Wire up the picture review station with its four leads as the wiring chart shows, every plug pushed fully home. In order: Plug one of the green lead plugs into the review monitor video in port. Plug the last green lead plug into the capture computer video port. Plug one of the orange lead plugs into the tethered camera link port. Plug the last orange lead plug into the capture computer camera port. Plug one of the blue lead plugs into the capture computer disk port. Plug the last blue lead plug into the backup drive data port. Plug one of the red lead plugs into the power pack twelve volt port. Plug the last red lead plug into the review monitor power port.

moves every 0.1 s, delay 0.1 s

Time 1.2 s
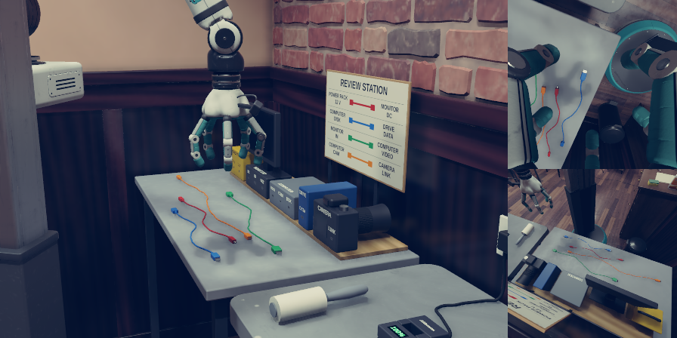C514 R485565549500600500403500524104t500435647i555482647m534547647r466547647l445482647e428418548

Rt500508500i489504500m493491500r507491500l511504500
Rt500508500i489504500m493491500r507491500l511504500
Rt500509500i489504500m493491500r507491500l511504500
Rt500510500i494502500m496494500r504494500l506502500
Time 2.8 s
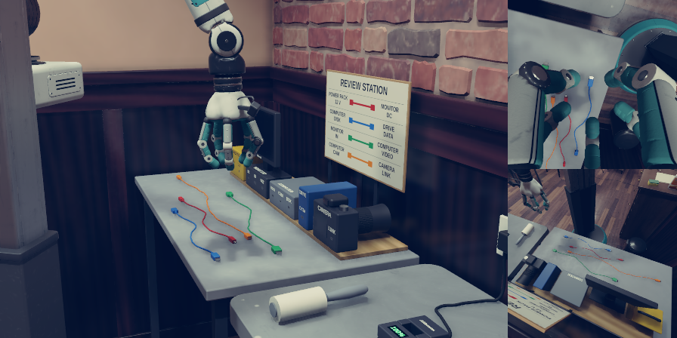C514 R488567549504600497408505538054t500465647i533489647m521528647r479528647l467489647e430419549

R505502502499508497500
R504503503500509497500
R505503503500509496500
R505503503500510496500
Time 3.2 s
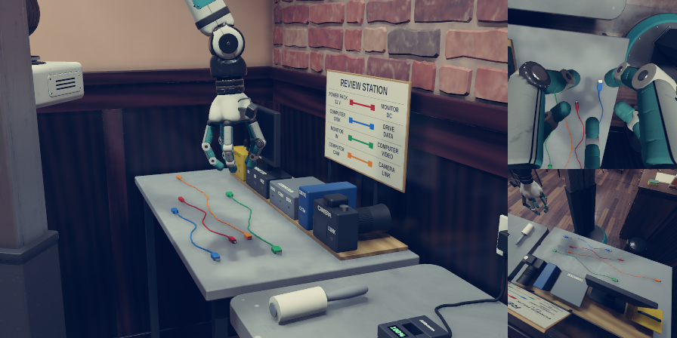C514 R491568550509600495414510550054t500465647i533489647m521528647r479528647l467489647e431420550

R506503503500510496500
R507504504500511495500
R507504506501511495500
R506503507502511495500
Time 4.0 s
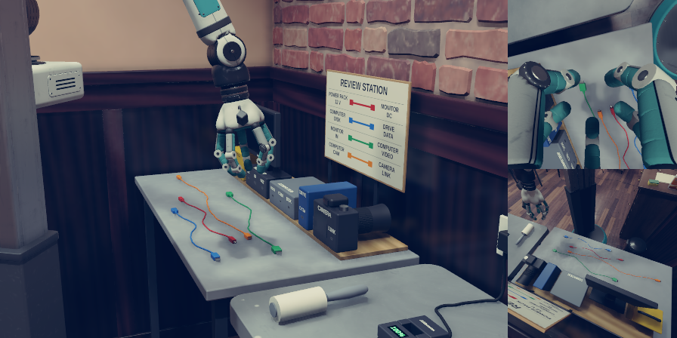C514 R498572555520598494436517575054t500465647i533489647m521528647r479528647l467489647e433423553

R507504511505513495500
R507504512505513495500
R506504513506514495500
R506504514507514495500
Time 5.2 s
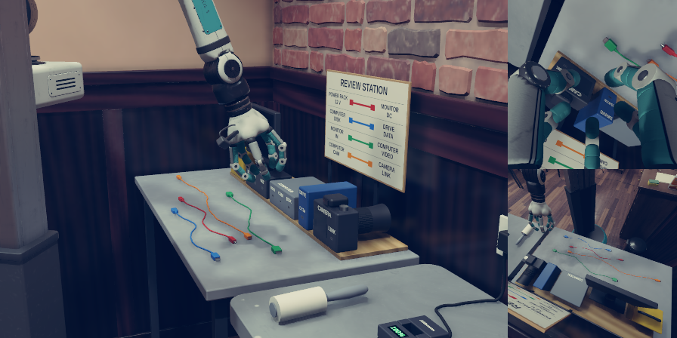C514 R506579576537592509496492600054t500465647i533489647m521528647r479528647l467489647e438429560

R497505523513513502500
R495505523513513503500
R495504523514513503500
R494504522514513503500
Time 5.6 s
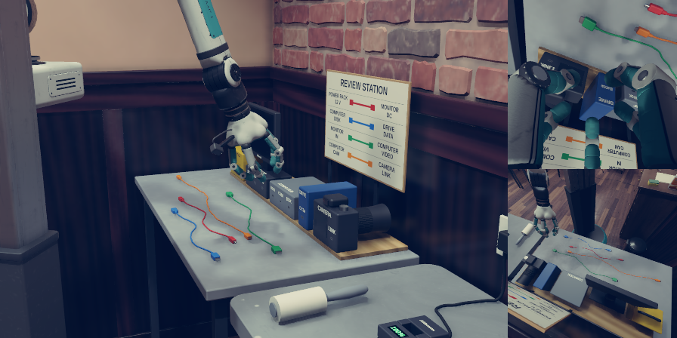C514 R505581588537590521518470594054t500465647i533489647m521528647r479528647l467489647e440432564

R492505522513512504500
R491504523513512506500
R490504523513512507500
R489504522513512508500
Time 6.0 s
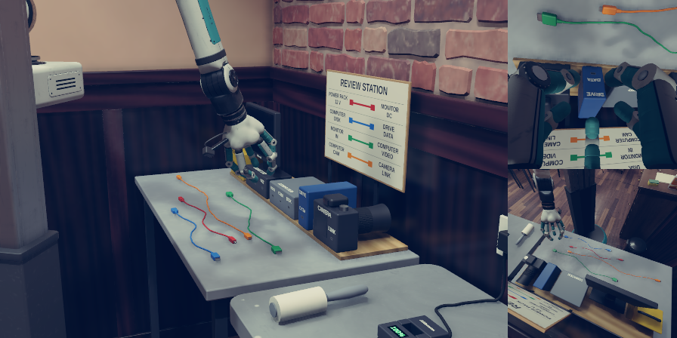C514 R501584598535588532538456581054t500465647i533489647m521528647r479528647l467489647e441434567

R488504522513511509500
R487504521513511509500
R485504520512511510500
R484504520511510511500
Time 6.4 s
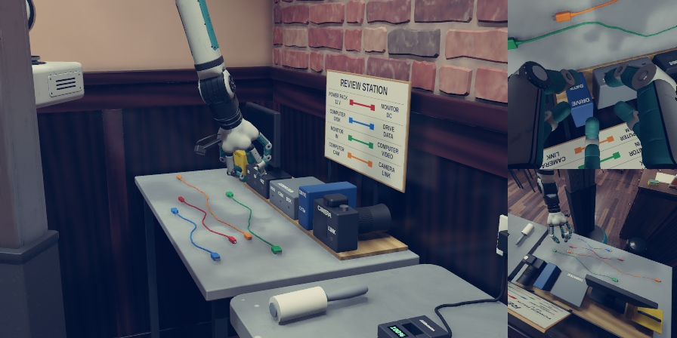C514 R497585607530586541556449566054t500465647i533489647m521528647r479528647l467489647e442436569

R484503519510509511500
R483503518510509512500
R482503517509509513500
R482503516508509513500
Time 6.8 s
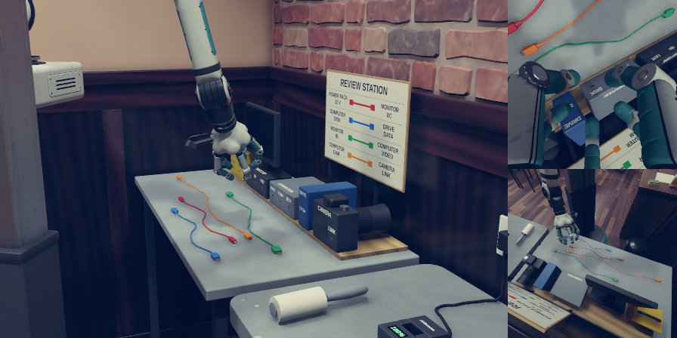C514 R489587616521584550573452549054t500465647i533489647m521528647r479528647l467489647e443439572

R482502515507509513500
R482502514507508513500
R481502512507507513500
R481502511505507513500
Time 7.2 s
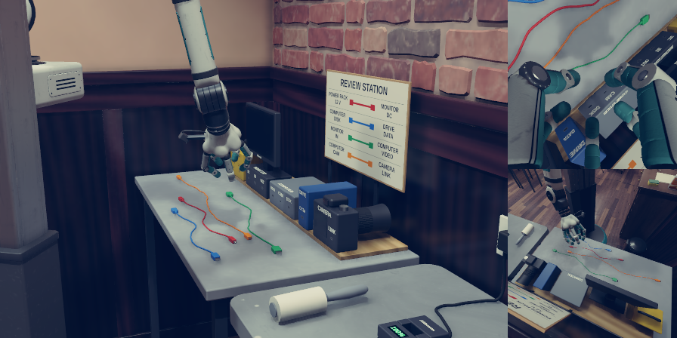C514 R482589623512581557587464534054t500465647i533489647m521528647r479528647l467489647e444441575

R482501511504507513500
R483501510504506513500
R483501508504506513500
R483501508503505512500
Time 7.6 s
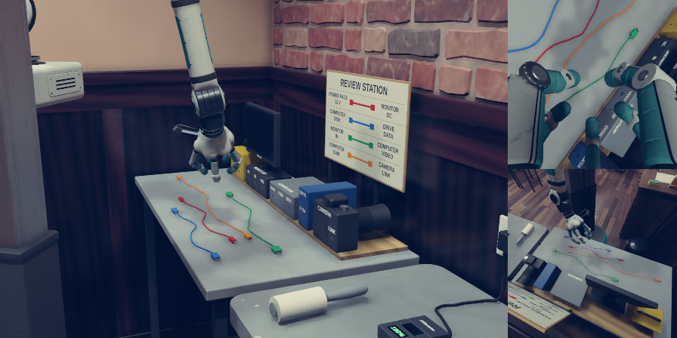C514 R473590628500579562596483521054t500465647i533489647m521528647r479528647l467489647e444443577

R484501507502505511500
R485500506502505511500
R486500505502504510500
R487500504501504510500
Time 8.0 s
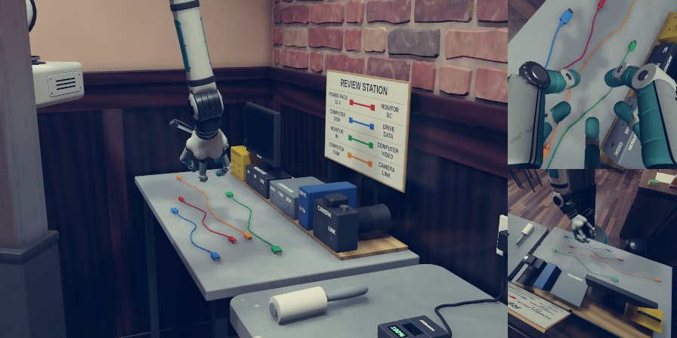C514 R467590631493577564599497514054t500465647i533489647m521528647r479528647l467489647e444444579

R487500504501503509500
R488500503501503508500
R489500502500503507500
R491500502500502507500
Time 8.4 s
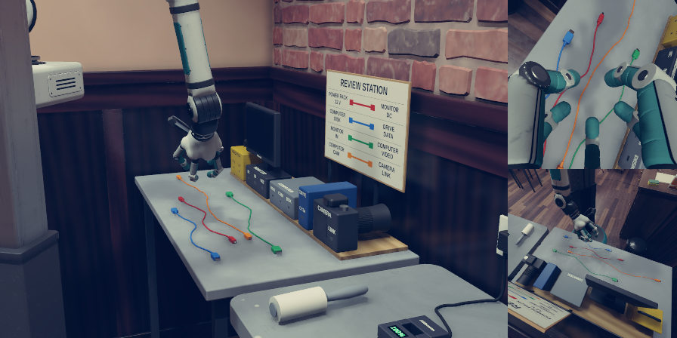C514 R461591633486575565599510509054t500465647i533489647m521528647r479528647l467489647e444446580

R492499502500502506500
R493499501500502505500
R494499501500501504500
R495499500500501503500
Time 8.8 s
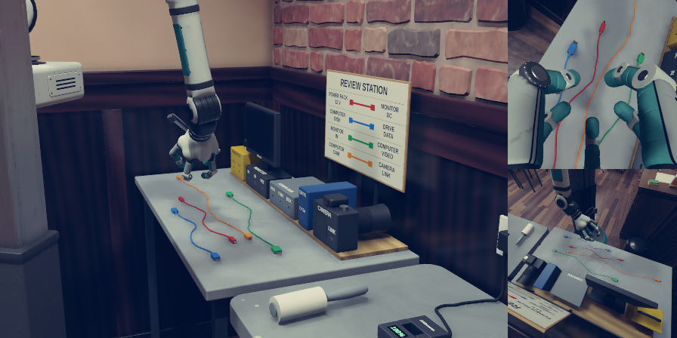C514 R458591634482573565598519506054t500465647i533489647m521528647r479528647l467489647e444447581

R496499500
hold
R499499499500500500500
R499499499
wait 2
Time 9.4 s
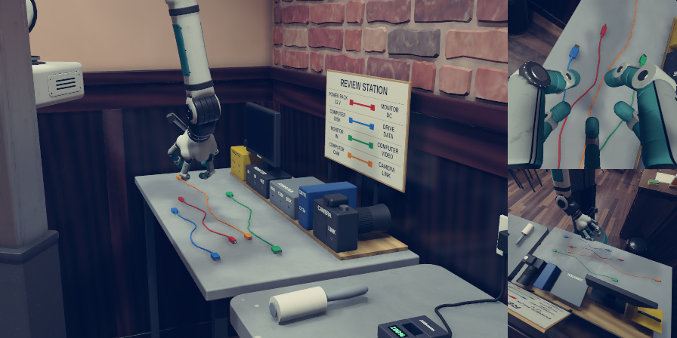C514 R457591634481573565598521505054t500465647i533489647m521528647r479528647l467489647e444447581

B502500500
B509502500
B518504500
B527505500
B535506499
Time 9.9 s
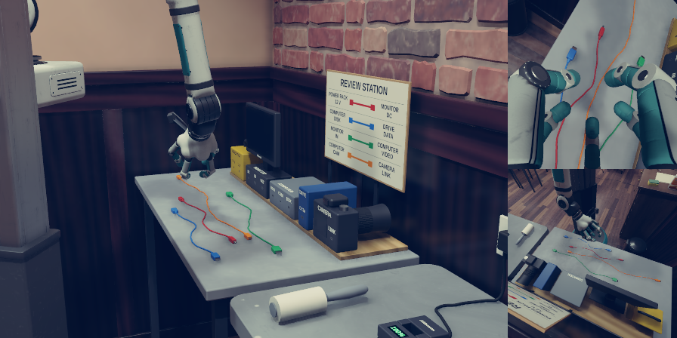C514 R457590639481573566598521505054t500465647i533489647m521528647r479528647l467489647e445447588

B541508499
B545509500
B547509500
B548509499
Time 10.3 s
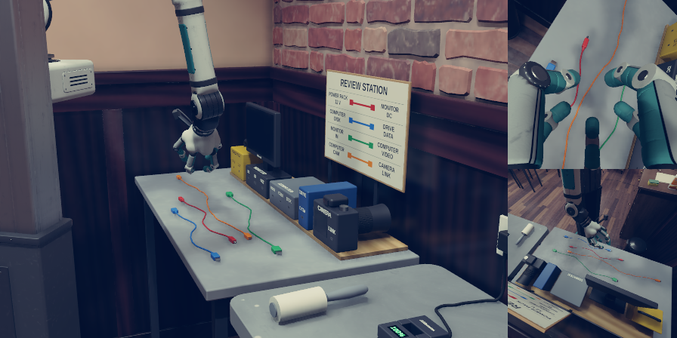C514 R458591656481573565598521505054t500465647i533489647m521528647r479528647l467489647e446447603

B546509499
B541508500
B535507500
B528505500
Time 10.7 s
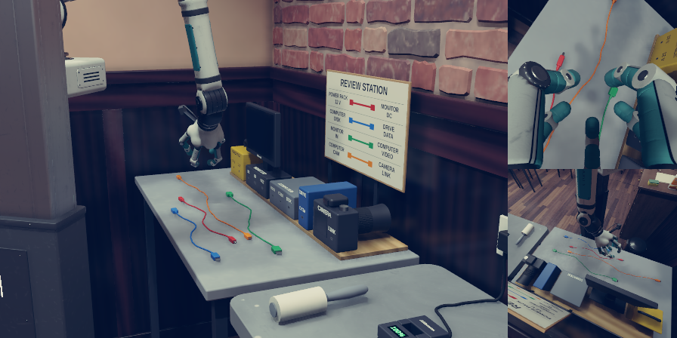C514 R460591678481573565598521505054t500465647i533489647m521528647r479528647l467489647e447446626

B519504500
B510502500
hold
hold
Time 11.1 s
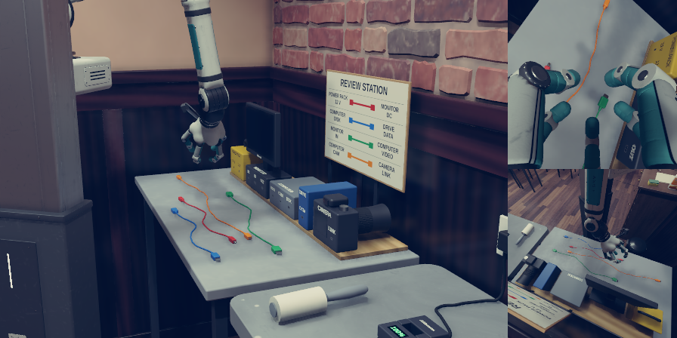C514 R460591685481573565598521505054t500465647i533489647m521528647r479528647l467489647e447446632

hold
hold
R501501501
R507509502
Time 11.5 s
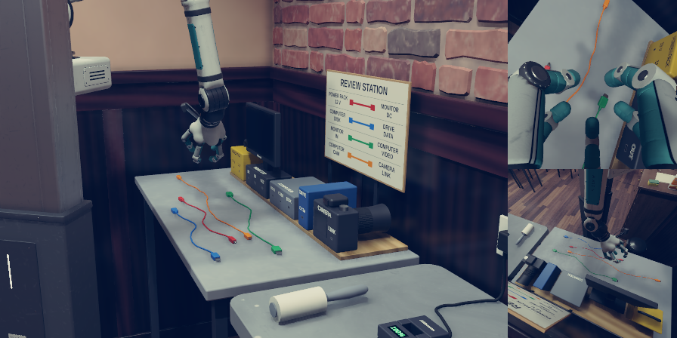C514 R460591685481573565598521505054t500465647i533489647m521528647r479528647l467489647e447447632

R515518504
R522527507
R527532510
R528534510500501500500
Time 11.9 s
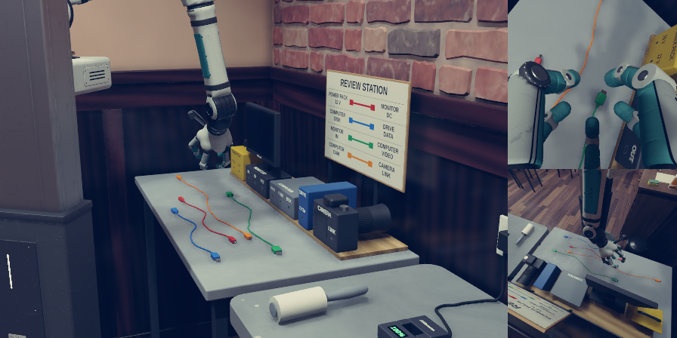C514 R467598687481573565598521505054t500465647i533489647m521528647r479528647l467489647e451455633

R527531509
R521525507
R514517505
R507508502
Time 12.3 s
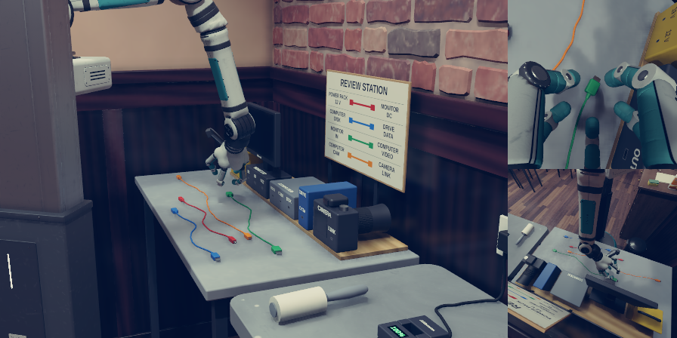C514 R478612692481573565598522505054t500465647i533489647m521528647r479528647l467489647e456472634

hold
hold
R499499499
hold
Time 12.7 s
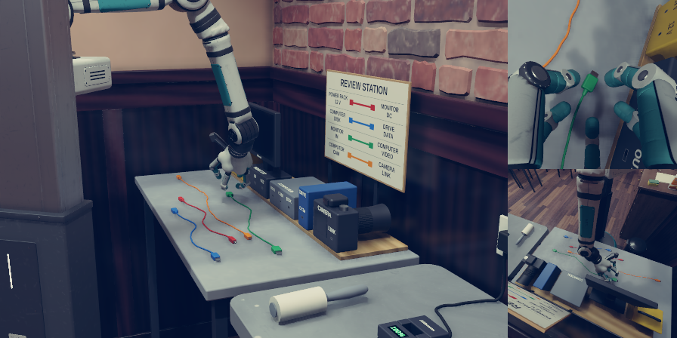C514 R480614692481573565598521504054t500465647i533489647m521528647r479528647l467489647e456475635

hold
R498505508
R497512516
R497514518
R498513516
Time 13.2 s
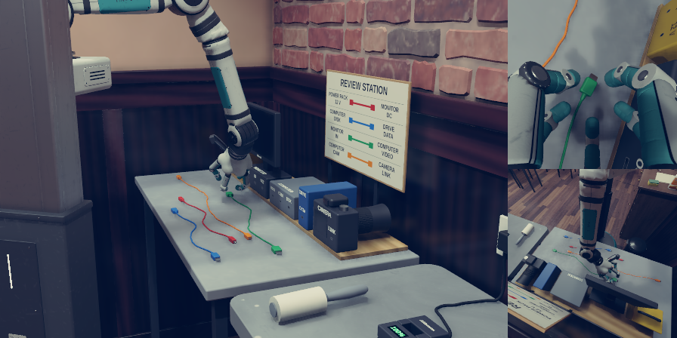C514 R480618697481573565598521504054t500465647i533489647m521528647r479528647l467489647e455480638

R497512513
R497511509
R497510507
R497509506
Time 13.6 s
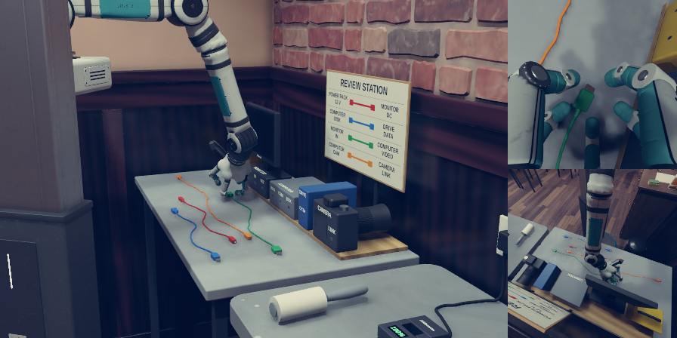C514 R479624702481573565598521504054t500465647i533489647m521528647r479528647l467489647e454486641

R498505503
R499502501
Rr497502501l496500501
hold
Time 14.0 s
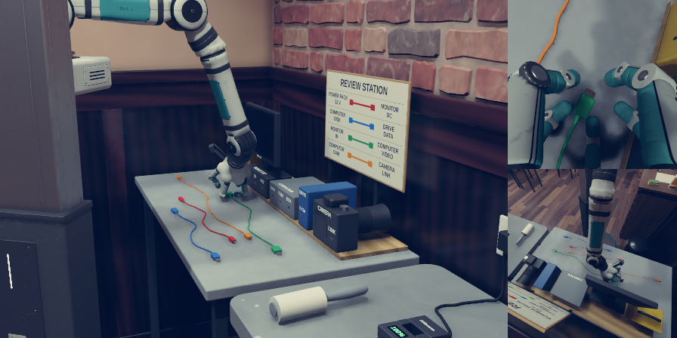C514 R479626704481574565598521504053t500465647i533489647m521528647r482527646l469489646e454487642

Rt500502500i498500500m499498500r498500501l499501501
R498500499t500505500i495502500m497496500r501497501l502502501
R498499499t500508500i492503500m495493500r503494501l506503501
Rt500510500i490503500m494491500r505492501l508504501
Rt500502499i496501498m497497498r502497499l503502499
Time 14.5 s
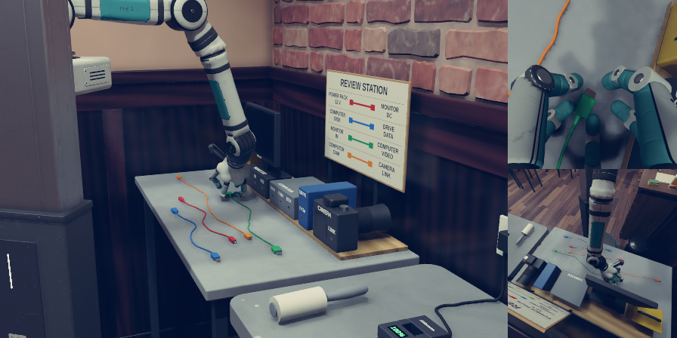C514 R478626704481573565598521504039t500473647i526492647m516522647r484523647l474490647e454487642

R500500499t500505496i490503494m494492494r506491494l510504494
Rt500511493i483506489m489486489r510483488l518508488
R499497499t500515492i480507488m487483488r512480486l522510486
R499493499i486504492m491488492l517510489
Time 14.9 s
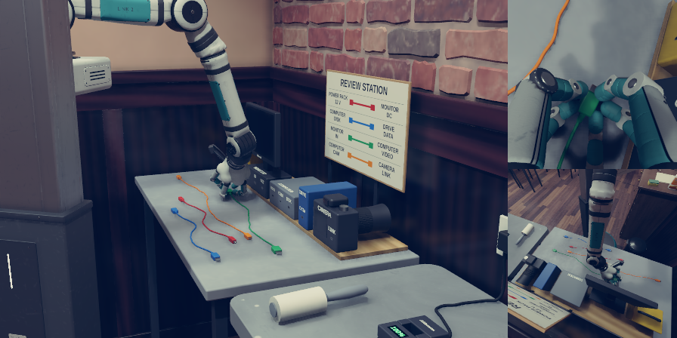C514 R478626704481573565598521504015t500484640i510497637m508510639r495517641l484488642e454487642

R498490499t500504498i494502497m495493495r503485492l513512491
R497488498t500501499i498501499
R496484496l511513492
R496481495
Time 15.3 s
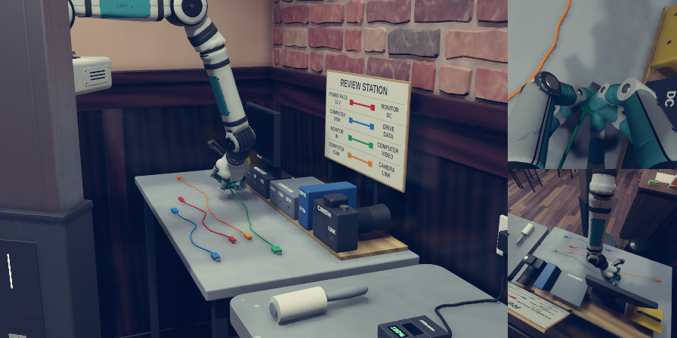C514 R478621703482573566598521504013t500486639i507497636m508510639r496516640l485487641e454481641

R496487496
hold
hold
hold
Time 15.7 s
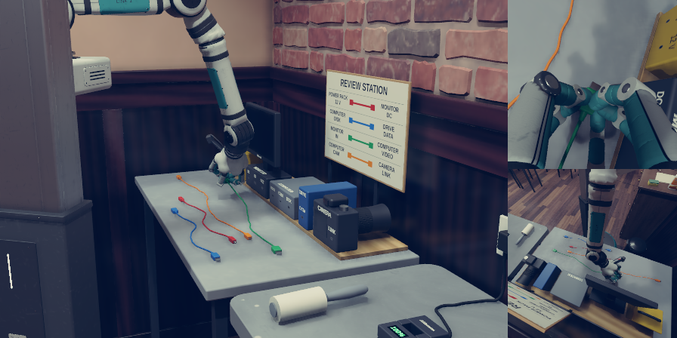C514 R477618702481573565598521504013t500486639i507497636m508510639r496516640l485487641e454478641

R500499500500503500500t500502499i497501498m494493494r502486492l512514491
R500499500500507500500
R501499500500511500500
R502500500500515500500
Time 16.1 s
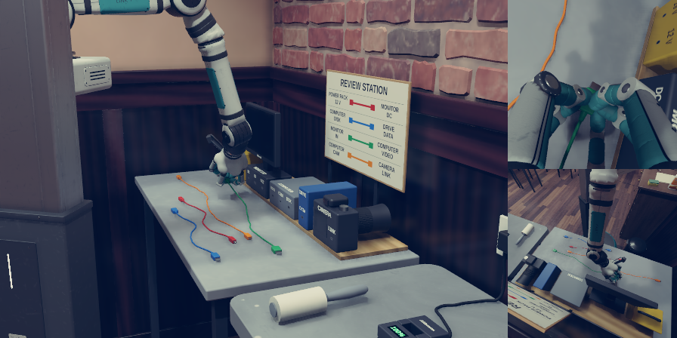C514 R478618702488573567598521494013t500486639i507497636m508510639r496516640l485487641e453477642

R502500500500517500500
R502500500500518499500
R502500500500519499500r502485492
R502500500500519500500
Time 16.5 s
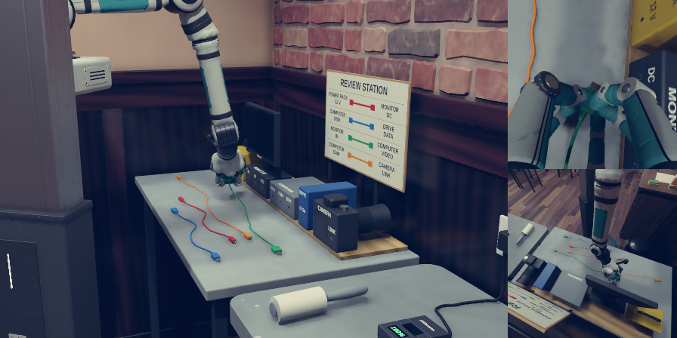C514 R480618703506573568592521468013t500486639i507497636m508510639r496516640l485487641e451475645

R502500501500518500500
R502500501500518500500
R502500501500519500500
R503499501500519499500
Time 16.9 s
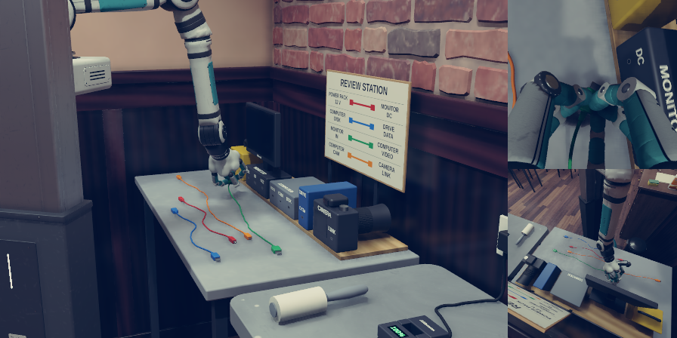C514 R481619703522574564582522447013t500486639i507497636m508510639r496516640l485487641e448474648

R503499501500519499500
R503500501500519500500
R503500501499519500500l513514491
R503500501499519500500
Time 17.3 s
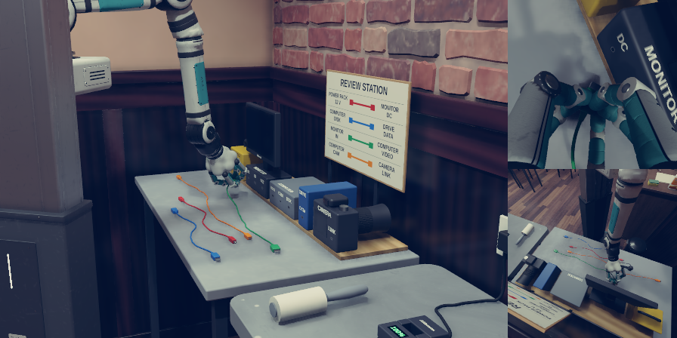C514 R484619703541574553561521424013t500486639i507497636m508510639r496516640l485487641e442473656

R503499502500519499500
R503500502500519499500
R503500501500518500500
R503500501500518500500
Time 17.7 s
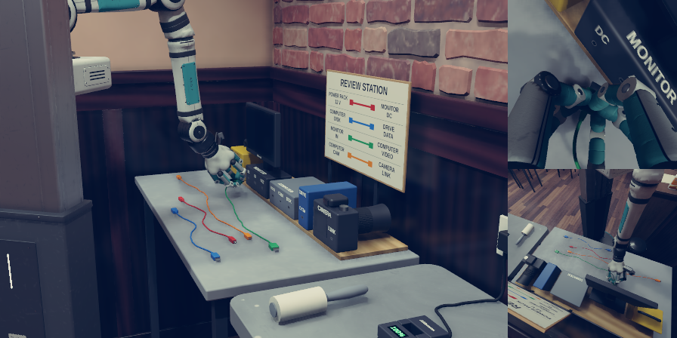C514 R486620704554574540537521410013t500486639i507497636m508509639r497516640l485487641e436474662

R503499502500519500500
R503500502499519500500
R504500501499519499500
R503500501500518499500
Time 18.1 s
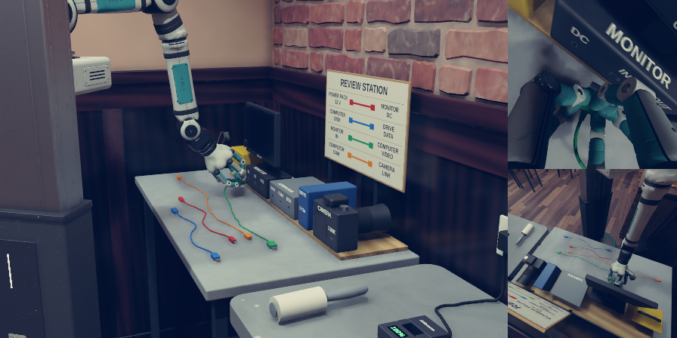C514 R488620704563574523511521403013t500486639i507497636m508509639r497516640l485487641e430476667

R502499501500515500500
R502499501500512500500
R502500500500509500500
R501500499499506500500
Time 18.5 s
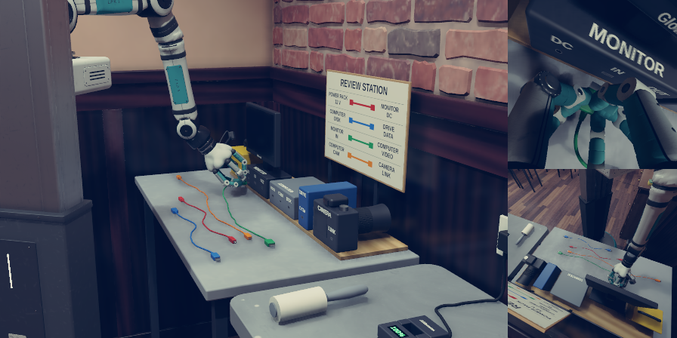C514 R489620705566574510492521402013t500486639i507497636m508509639r497516640l485487641e427478670

hold
R500498499500501500500
hold
hold
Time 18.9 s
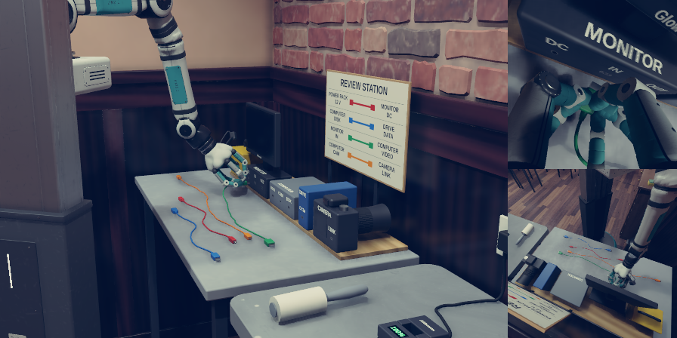C514 R489620705566574508489520403013t500486639i507497636m508509639r497516640l485487641e427478670

hold
Rm493493494
R500499499
R501499499
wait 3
R501499497501497500500
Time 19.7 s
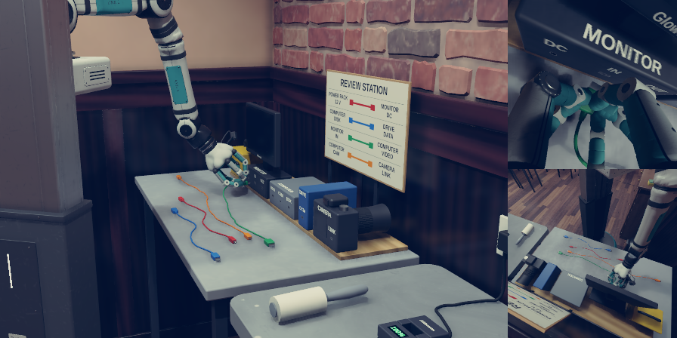C514 R489620705566574508489520403013t500486639i507497636m508509639r497516640l485487641e427478670

R502499494502493500500l513513490
R503499493503491500500
R503500493503491501500
R503500494502492501500
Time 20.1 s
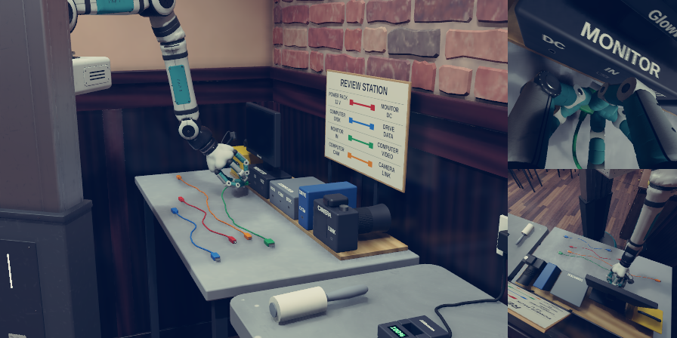C514 R490620703565574517499523403013t500486639i507497636m508509639r497516640l486487641e431477667

R502499495502493500500
R501499497
Rl512514490
hold
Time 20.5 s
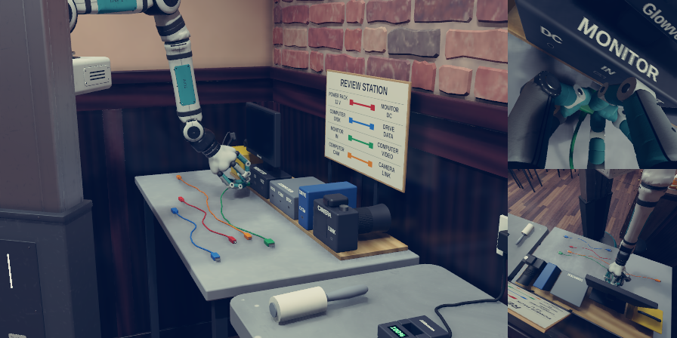C514 R491620702563574524507525403013t500486639i507497636m508509639r497516640l486487641e433476665

hold
R501499500501499501500
R503499501
R504499501502498501500
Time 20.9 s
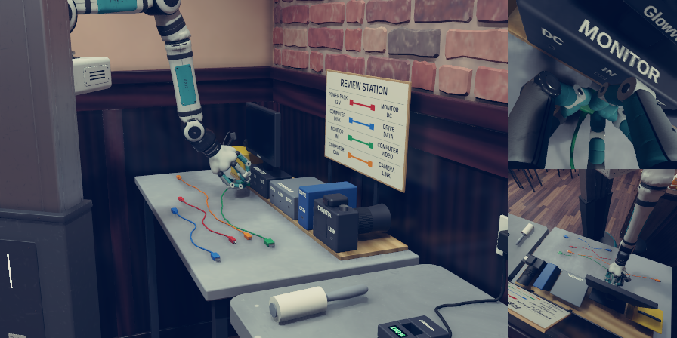C514 R492620702562574525507526404013t500486639i507497636m508510639r497516640l486487641e434476664

R504499501
R504499501
R503499501
R502499501
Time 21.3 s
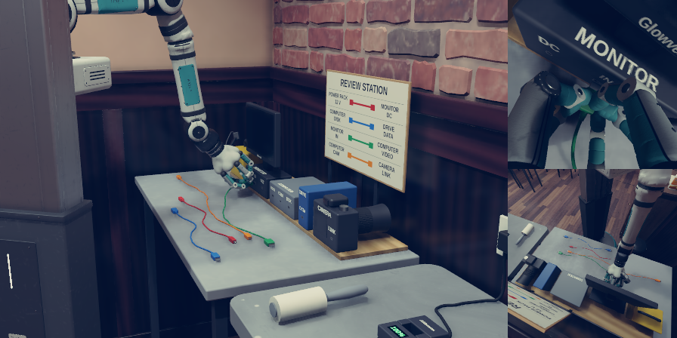C514 R494620703561574527509527404013t500486639i507497636m508510639r497516640l486487641e435477664

R502499500
R502499500
R503499500l512514491
R504499501
